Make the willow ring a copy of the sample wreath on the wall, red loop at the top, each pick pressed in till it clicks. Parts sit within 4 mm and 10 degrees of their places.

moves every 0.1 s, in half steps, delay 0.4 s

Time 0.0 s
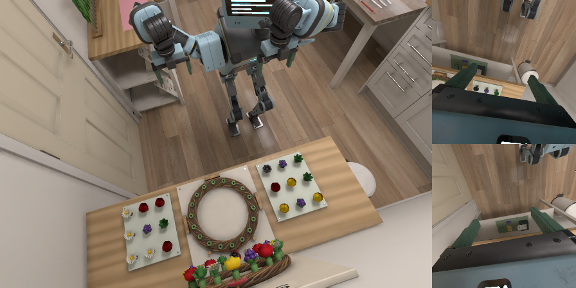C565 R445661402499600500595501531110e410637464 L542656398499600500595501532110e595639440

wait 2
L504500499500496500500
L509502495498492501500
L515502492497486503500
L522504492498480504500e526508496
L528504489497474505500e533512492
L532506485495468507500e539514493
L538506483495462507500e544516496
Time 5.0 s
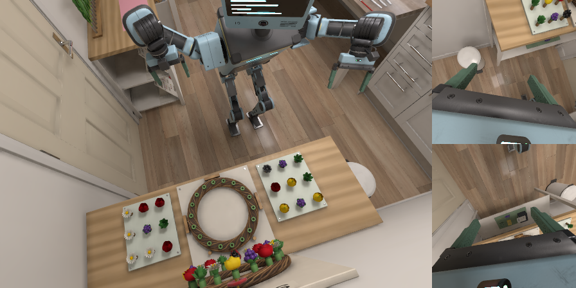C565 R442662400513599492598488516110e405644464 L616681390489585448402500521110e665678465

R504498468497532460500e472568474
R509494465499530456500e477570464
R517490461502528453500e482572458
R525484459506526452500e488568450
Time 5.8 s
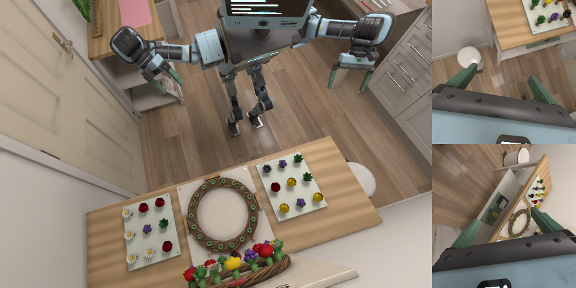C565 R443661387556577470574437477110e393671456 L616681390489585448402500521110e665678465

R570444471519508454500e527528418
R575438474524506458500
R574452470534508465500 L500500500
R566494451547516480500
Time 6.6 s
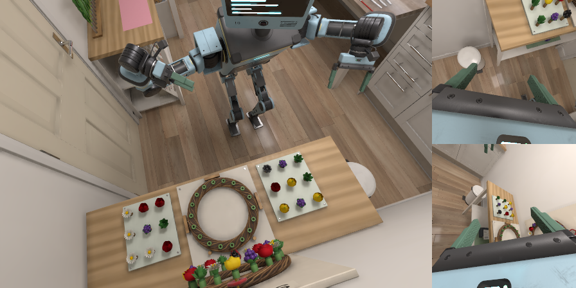C565 R469643372587540471517421441110e402689421 L616681390489585448402500520110e665678465

R541564446547534512500
R537560452543536513500
R534556457539536514500e511466491
R531550462533534514500e507460496
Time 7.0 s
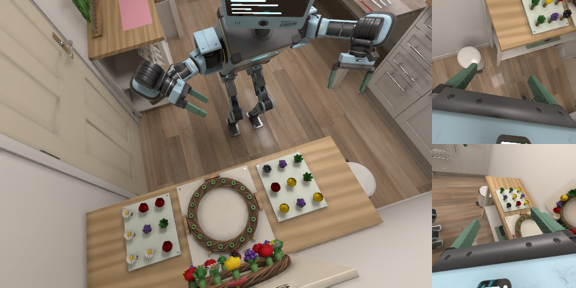C565 R478656357579555472501453412110e410690409 L616681390489585448402500520110e665678464

R523546469529534512500e516474488 Le500498503
R523544472525530513500e524490479
R520536474520528511500e524492479
R517528480516526510500e522492483
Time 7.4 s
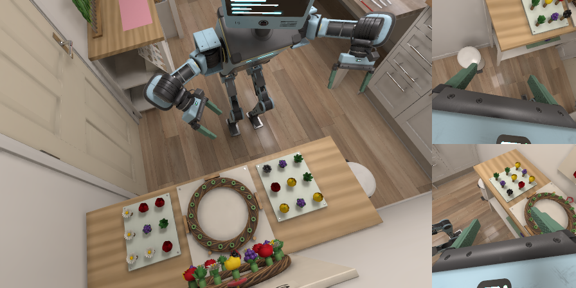C565 R486668346566570473480482404110e417687403 L616681390489585448402500521110e665678465

R512524484512522508500e518492487 Le500502500
R509520486509518508500e513492494
R508516491507514508500
R505510493504510505500
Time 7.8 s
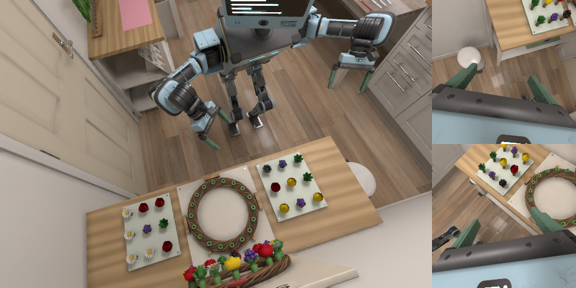C565 R491677340554580473460496409110e422683399 L616681390489585448402500521110e665678465

hold
R502502499
R500500500500500500500
R500500500
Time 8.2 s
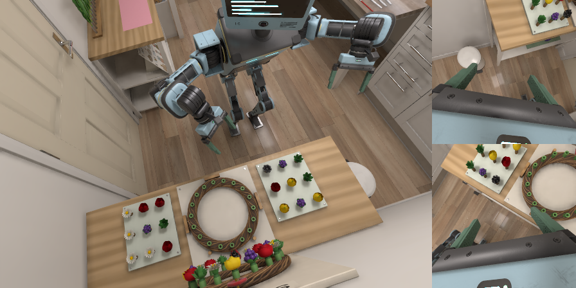C565 R493681338546585472448500414110e425681397 L616681390489585448402500520110e665678465

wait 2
B502498499
B505494498
B508489498
B511485497
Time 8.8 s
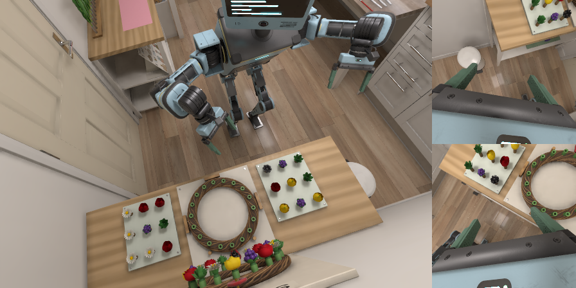C565 R493681338545585472447500415110e425681397 L616681390489585448402500521110e665678465

B515481495
B518477494
B520474493
B523471493
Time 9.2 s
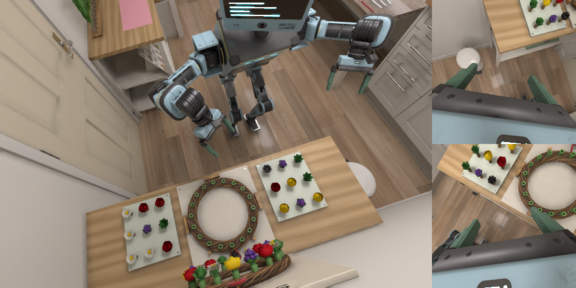C565 R490681335545585472447500415110e423681395 L614681387489585448402500521110e663678462

B525468492
B526466491
B528464491
R500500500 B529462491
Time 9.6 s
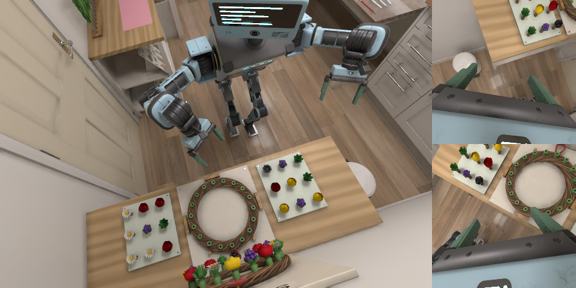C565 R480681324545585471445500416110e415681387 L604681374488585448403500523110e656678449

B529462490
B529461490
B530462490
B529462491
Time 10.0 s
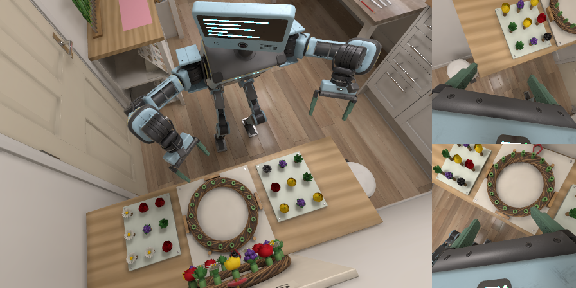C565 R465681310544585470443500418110e401681374 L590681357487585449403500525110e644678431

B528464491
B527465491
B525468492
B523470493
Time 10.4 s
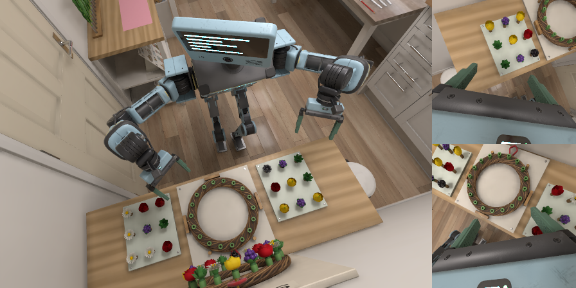C565 R447681295543585469441500419110e386681361 L573681337485585449404500528110e630678410

B521473493
B518476494
B515481495
B512485496
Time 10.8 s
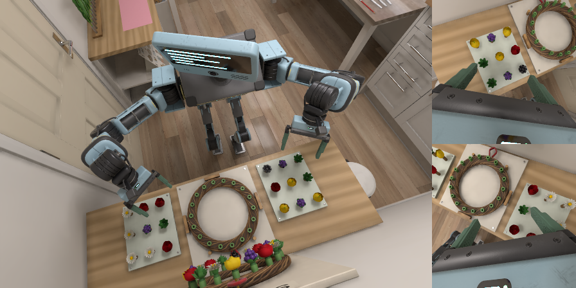C565 R431681281542585468439500421110e371681349 L559681321484585450405500531110e617678392

B509489497
B506493498
hold
hold
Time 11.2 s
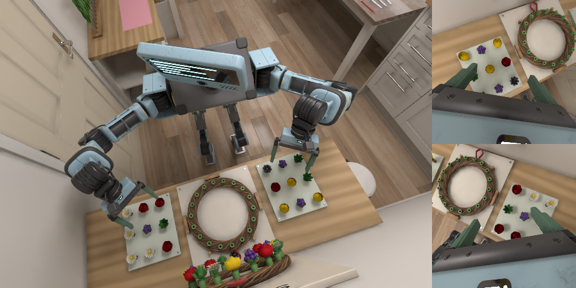C565 R420681273542585467438500422110e361681341 L548681310483585450405500532110e607678379

hold
hold
hold
R492506485499498498479 L516506491500496500479
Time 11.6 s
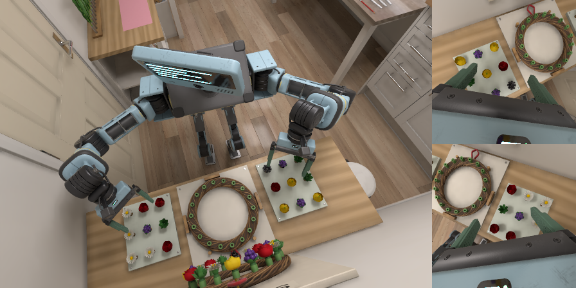C565 R417681270541585467437500422110e358681338 L546681307483585450406500533110e604678375

R484512466499494498460 L535514483498490501460
R470524436496490495463 L562524465496486501465
R459536411493490492460 L586534449494482502460
R452546399492490491471 L599546443491482502473
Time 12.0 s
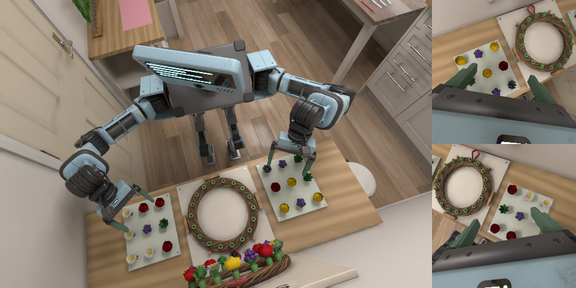C565 R418681271542585467437500422110e358681338 L546681307483585450405500533110e604678375

R450554397492490488500 L600554444490482501500
R457566405490490485500 L593566448489480502500
R463576418488490484500 L578574456489482502500
R475568447489492488500 L550568472489486502500
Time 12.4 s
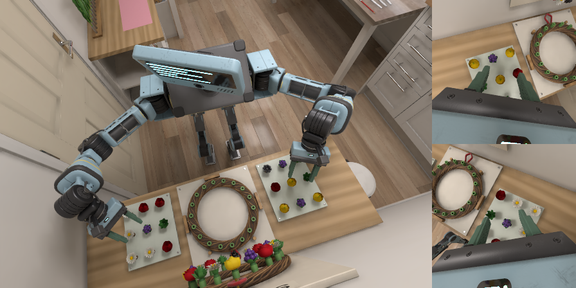C565 R410687256548582467443500418054e361683335 L561687299488583446402500522053e607682379

R489552475492494491500 L524550487490490501500
R496526493 L507526496
R499510498
hold
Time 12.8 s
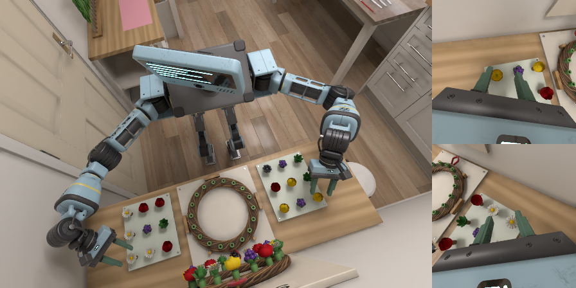C565 R402702237559574467450501413047e370687328 L580702289494578438400500509048e611691385

hold
L500516500500498500500e504498507
L500532500
L501540502
R500498500 L501540502
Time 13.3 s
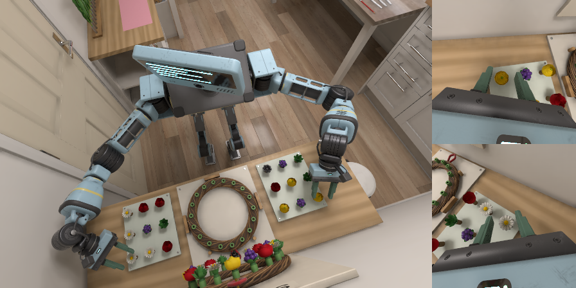C565 R401707235562571466452500412047e371691328 L581707288496576435400500506048e613694387

L500534500
L498524501
L500514500
L500504500
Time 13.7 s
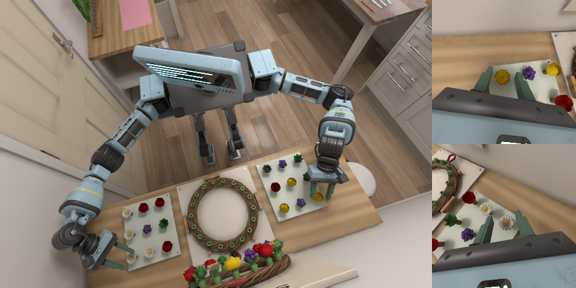C565 R401707235562571466452500413047e371691327 L581712288497576435400500505048e613695389

hold
L500500500500500500460
L500500500500500500460
L500500500500500500460
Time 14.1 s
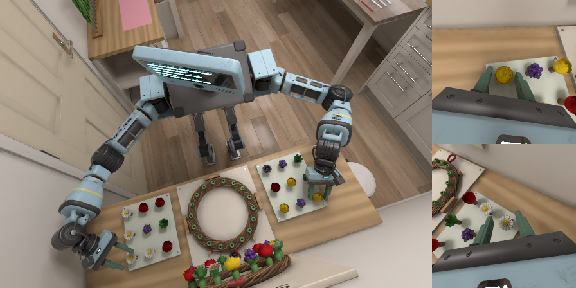C565 R401707235562571466452500413047e371691327 L581718288497576435400500505048e614697390

L500500500500500500490
L500500500500500500490
L500500500500500500490
hold
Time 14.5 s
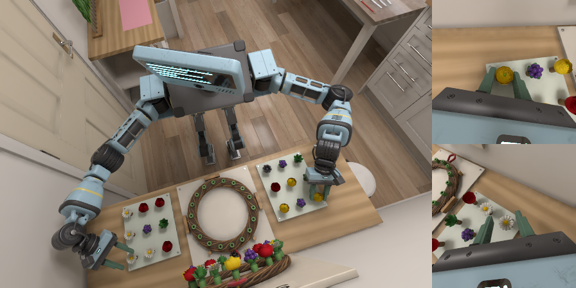C565 R401707235562571466452500412047e371691327 L581718288497576435400500505036e614697390

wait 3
L500482500
L496460498
L473436487
L444428475
L412446463
L388474454e446478417
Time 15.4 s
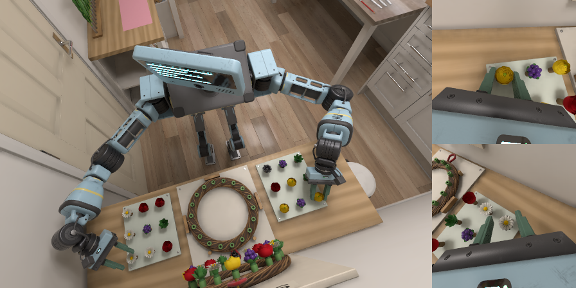C565 R401707235562571466452500412047e371691327 L581715288497576435400500505036e614697390

L379494449e436484415
L377498448e428486417
L376500449
L376500449
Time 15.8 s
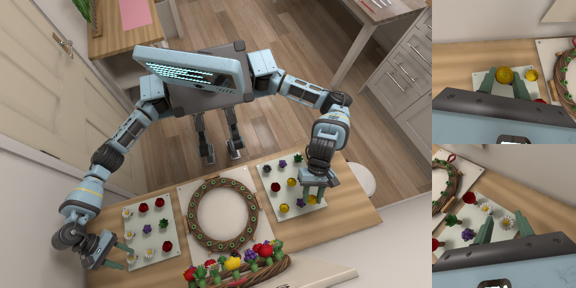C565 R401707235562571466452500413047e371691327 L567703282497576436400500505036e608692379

L377500451
L376498449
L379498449
L380500448
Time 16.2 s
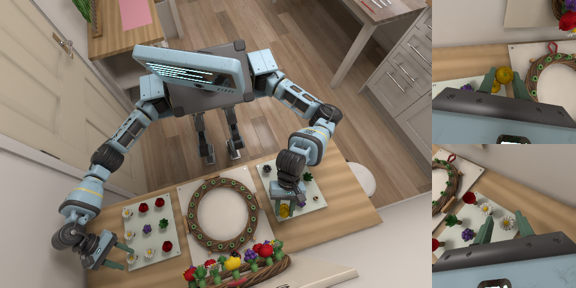C565 R401707235562571466452500412047e371691328 L541703270497577436400500505036e592689361

L386510443
L401522438499502498500
L436528445
L472528458
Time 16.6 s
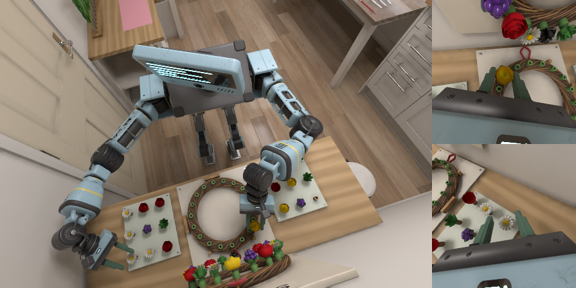C565 R401707235562571466452500413047e371691328 L514703259497577436400499505036e570686347

L496520477
hold
hold
hold
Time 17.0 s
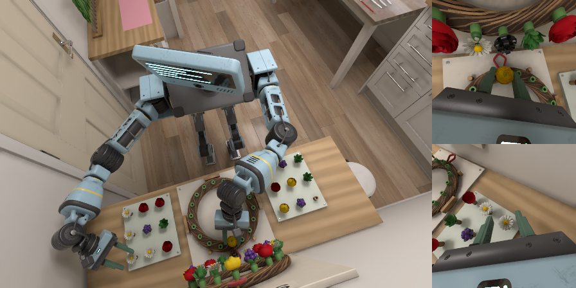C565 R401707235562571466452500413047e371691328 L496707247497577436400500505036e546685340

R503516500499500498500 L500508497
R503534500 L500516497
R501542502 L500522497
R500540500 L500522500
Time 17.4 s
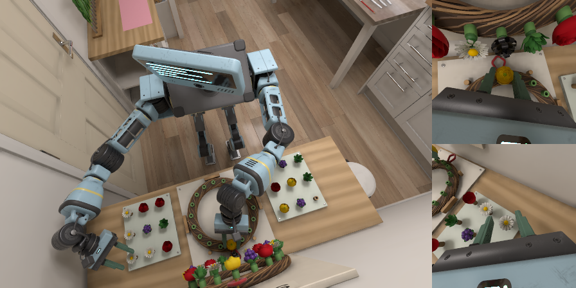C565 R401707235562571466452500412047e371691328 L496709246496577436400500505036e543686340

R500532500 L500530500
R500524500 L500534500
R500512500 L500530500
R502506499502500499460 L501526502
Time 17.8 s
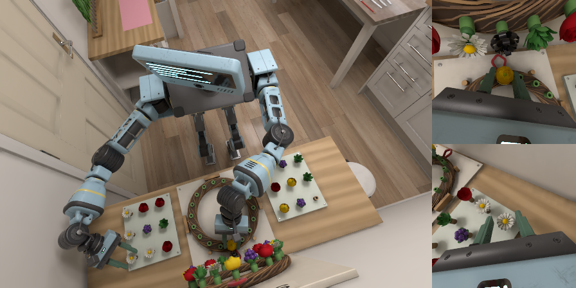C565 R402713235562570466452500412047e369694329 L496713245496577436400500505036e543687340

R500502497502500499460 L501516502
R500502497500500500462 L501504502506500500512
L500502500
L500500500
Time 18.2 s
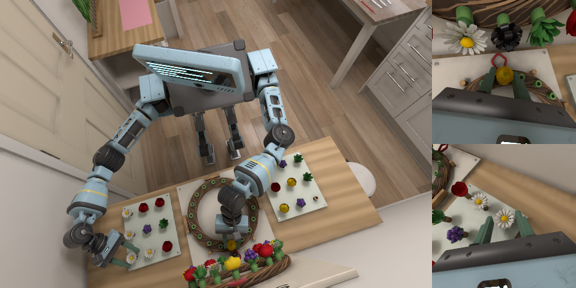C565 R401717236562570465452500413045e368697329 L496714245496575434400500505036e544689340

L500498500502500499500
hold
hold
R502484499 L501488510
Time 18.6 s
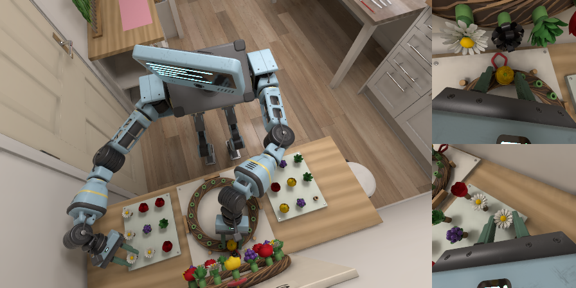C565 R402717236562570466452500413035e368697329 L496715245496576435400499505048e544689340

R504464499 L503474524
R522438504 L507452544
R546426507 L517440559
R577446512 L544450565500504500500
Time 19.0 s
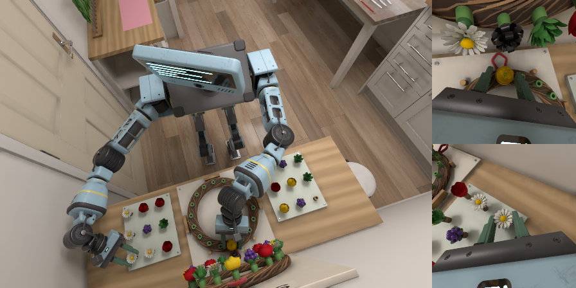C565 R401717235562570466451500413035e368697329 L496714245496577436400500505048e544689340

R604472516500498500500 L572472567500510500500
R618492519 L591492561498514501500
R618498519 L594500556498518501500e618516551
R616500521e522502489 L596504552498520501500
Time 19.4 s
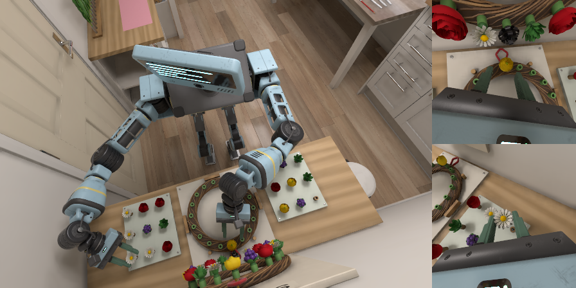C565 R408704236562570465451500413035e370692328 L499704256496576435400500506048e552685341

R616500521 L597504548498520501500
R616498521 L602508541497520503500
R618500519 L604508537497520503500
R618500519 L606510530497520500500
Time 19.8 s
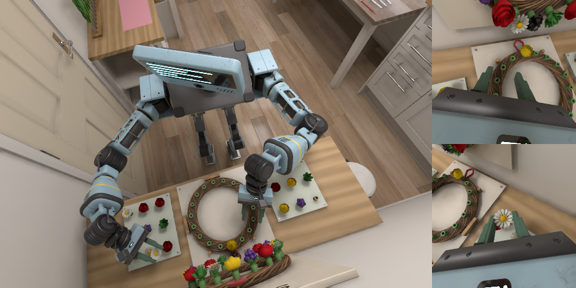C565 R433703240562571466452500412035e373693326 L517701269488575435401500517048e576687349

R616502518 L605512526497520500500
R611512512 L603516521498518501500
R603524503 L598518518497518503500
R575532495 L571522512496514501500
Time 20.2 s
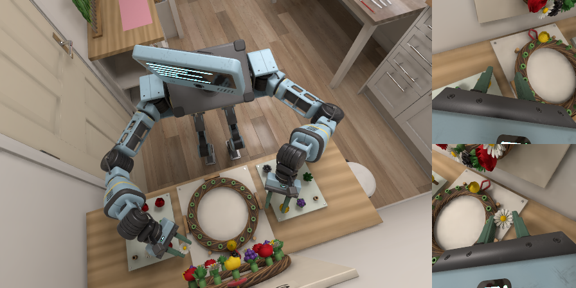C565 R458703244562571466452500412035e381693322 L539703278478573435405499531048e596692364

R545528490 L542524506497510500500
R518516493 L515516502
hold
R500500500
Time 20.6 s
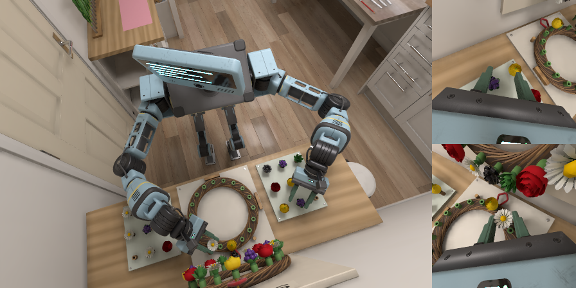C565 R481706246562571466452500412035e395693318 L561706282469571437410500544048e608697378

L500500500
R499502498 L500502500
R500506500 L498512501
R500512500 L498524501501502502500
R500520500 L500532500
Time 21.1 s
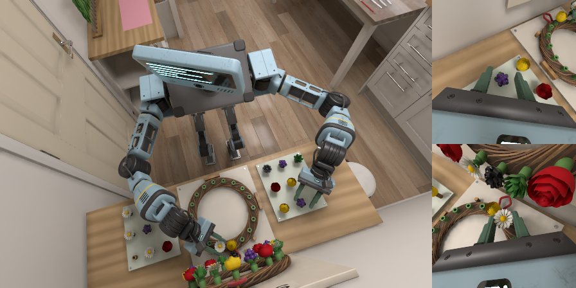C565 R485709245562570466452500412035e400694317 L564709283467571437412500547048e610699382

R500524500 L500532500500500500500e504506507
R500530500 L498526501
R500534500 L500516500
R500530500 L502510499
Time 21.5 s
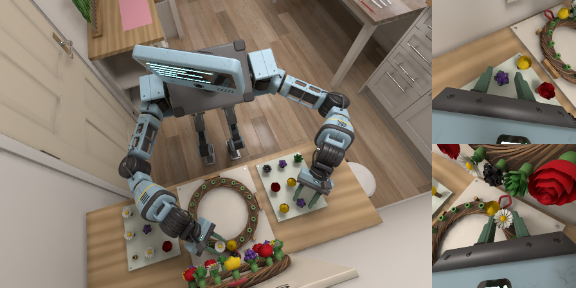C565 R485711245562570466452500412035e400695317 L564712283466571438412500547048e610700383

R500526500 L502506499500500500460
R500516500 L500502497500500500460
R500504500504500505512 L500500497500500500460
R500502500 L500500497500500500490
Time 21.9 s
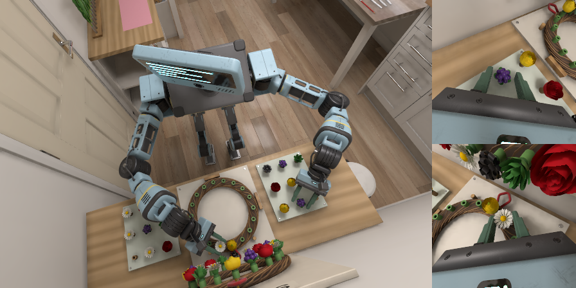C565 R485714245563569465452499412035e399697317 L564717283467571438412500547048e611702384

L500500500500500500490
L500500500500500500490
R500498500
R500498500 L500500500
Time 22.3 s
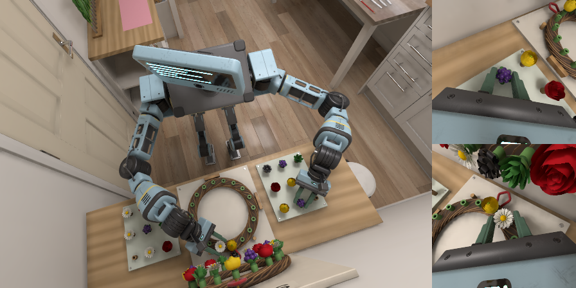C565 R485715245562570466452500412047e399697317 L564717283467571438412500547032e611702384

hold
hold
R491490505 L500482500
R479476510 L496460498
R459456520 L473436487
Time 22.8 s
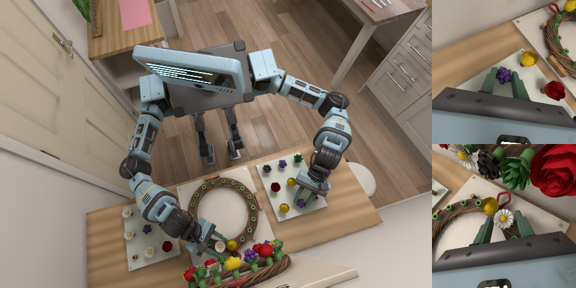C565 R485714245562571466452500412047e400697317 L564717283467571438412500547032e611702384

R441446527 L445430474
R420456533503504503500e428476521 L414448459
R408476535505508506500 L392476449
R400496534507512508500 L382494444
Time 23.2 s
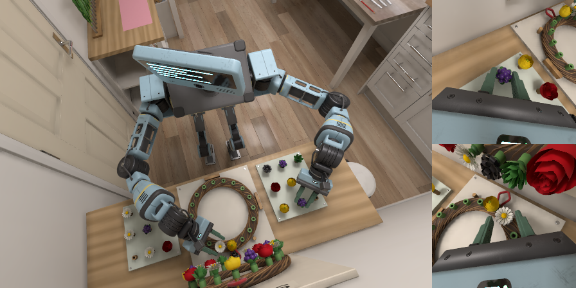C565 R482711246562571466452500412047e397696317 L563712282467571437412500547032e610700383

R399508533508516509500 L381498442
R396512533508516509500 L381500442e417482429
R397514531508516509500 L382500444
R397516531508516509500 L388510441
